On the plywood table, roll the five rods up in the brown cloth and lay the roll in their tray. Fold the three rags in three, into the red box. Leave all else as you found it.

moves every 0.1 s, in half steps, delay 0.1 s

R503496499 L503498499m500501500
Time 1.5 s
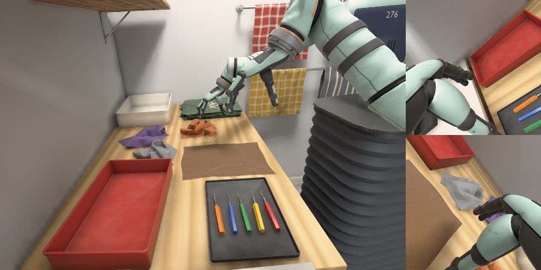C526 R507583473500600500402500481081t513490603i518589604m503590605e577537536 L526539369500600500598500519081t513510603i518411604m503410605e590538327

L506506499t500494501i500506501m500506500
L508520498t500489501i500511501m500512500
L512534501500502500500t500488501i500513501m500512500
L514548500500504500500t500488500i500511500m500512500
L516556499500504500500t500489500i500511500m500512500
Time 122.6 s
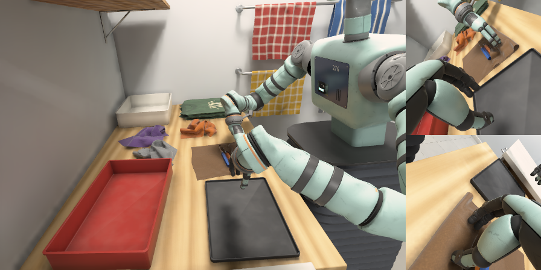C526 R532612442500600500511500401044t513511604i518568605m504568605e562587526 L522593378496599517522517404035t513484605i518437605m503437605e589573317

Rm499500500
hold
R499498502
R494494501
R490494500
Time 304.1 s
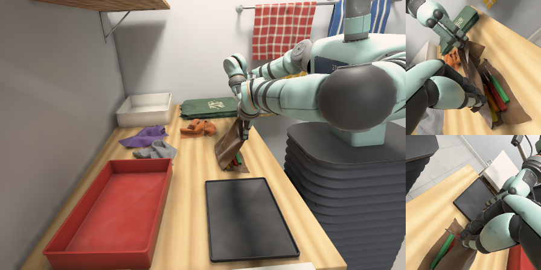C526 R536579456501600495508495400000t510533605i518538604m503542606e556567543 L532584423499600505516505401000t512460604i518461604m504458606e554525329

Re512572440
Re512568433
Re513560429
R503498499e510544439 L504498501
R507500500e507522469 L510498500
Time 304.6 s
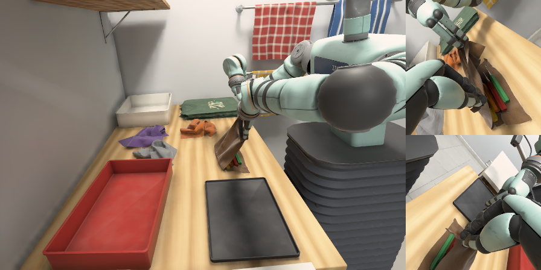C526 R536579456501600494508494401000t510533605i518538604m503542606e560585527 L532584423499600505516505401000t512460604i518461604m504458606e554525329

R513500499e506508492 L514498500
R517500500e507504500 L518500503
R520502502e509504504 L520502502
R520502502e509506504 L522502500
R520502502e510506502 L522500500
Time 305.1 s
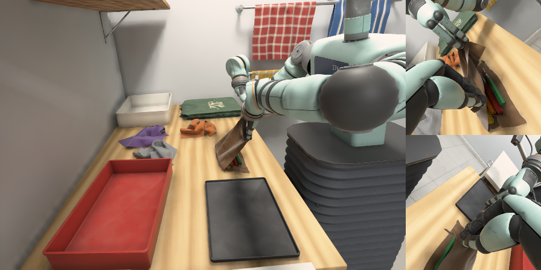C526 R540580456500600495508495400000t510533605i518538604m503542606e563589524 L536585423499600505516505401000t512460604i518461604m504458606e554525328

R520502502e510506502 L522500500
R520502502e510506502 L522500500
R520504502e510506502 L523502502
R520504502501498498500e510504502 L523502502
R520502502 L522500500
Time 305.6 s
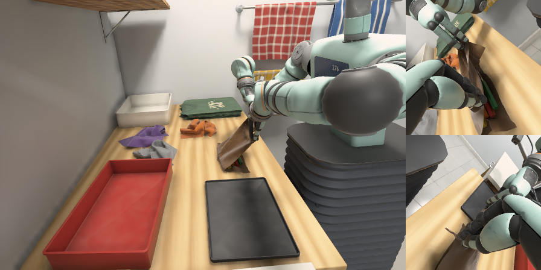C526 R545582457500600495508495400000t510533605i518538604m503542606e566591525 L541586423499600505516505401000t512460604i518461604m504458606e555525328

R520502502500500500500 L522500500
R519502501 L523502502
R519502501 L523502502
R520502502 L522500500
R520502502 L522500500
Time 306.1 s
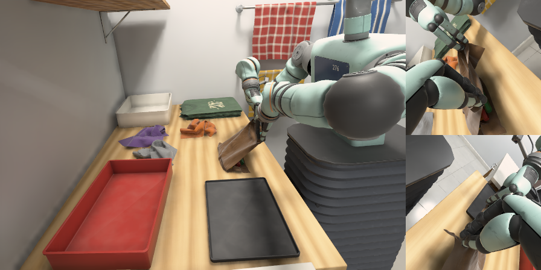C526 R550583457501600495509495401000t510533605i518538604m503542606e570592526 L547587423499600505516505401000t512460604i518461604m504458606e555527327

R520502502 L522502500
R522502503502498497500e519522476 L520502502
R521502505e530550421 L516500501
R508500498499500502500e532552401 L510498500
R499498494e517524441 L506498499
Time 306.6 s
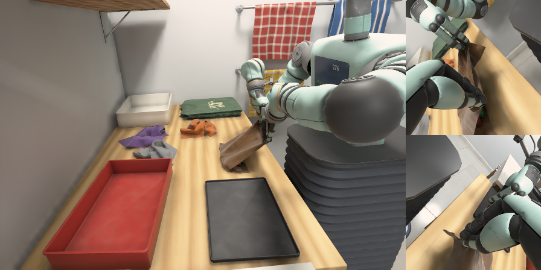C526 R555585458502600496510496401000t510534605i518538604m503542606e576599519 L552588423499600505516505401000t512460604i518461604m504458606e555529327

Re503504482
hold
hold
hold
hold
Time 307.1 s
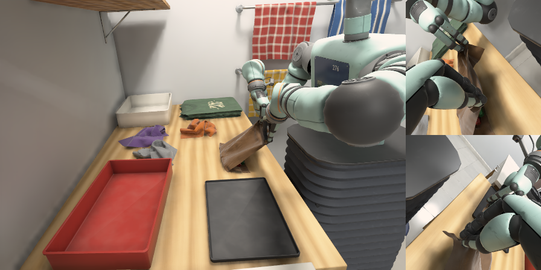C526 R555585458501600495509495401000t510534605i518538604m503542606e578602511 L552588423499600505516505401000t512460604i518461604m504458606e555529327

hold
B499500500
B496500500
B493500500
R504496501 B491500500
B490500500
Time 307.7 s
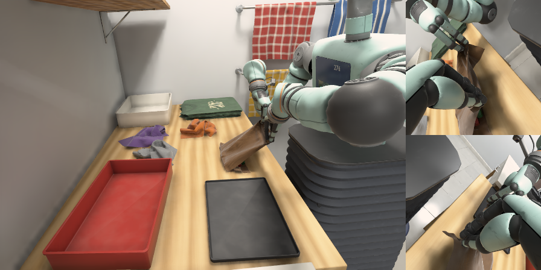C526 R557585458501600495509495401000t510534605i518538604m503542606e579602511 L554588423499600505516505401000t512460604i518461604m504458606e557529327

B488500500
B486500500
B485500499
B485500499
B486500500
